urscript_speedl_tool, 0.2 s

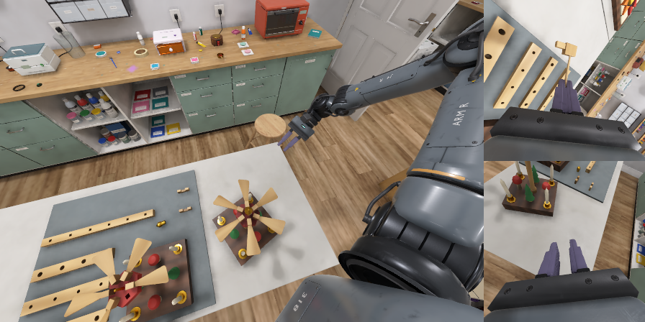R 173 550 400, -63 66 -40, -71 -29 63, 23. L -665 502 -145, -42 78 47, -58 -63 52, 2. Base. Camera 719, 0 86 51, 100 0 0

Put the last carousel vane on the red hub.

speedl(in_tool([0.000, 0.000, 0.000, 0.00, 0.00, 0.00]), a=5) # right
rq_move(193) # right
speedl(in_tool([-0.172, 0.045, -0.119, -0.23, -0.59, 0.33]), a=5) # left
rq_move(255) # left
set_base([0.000, 0.000, 0.00])
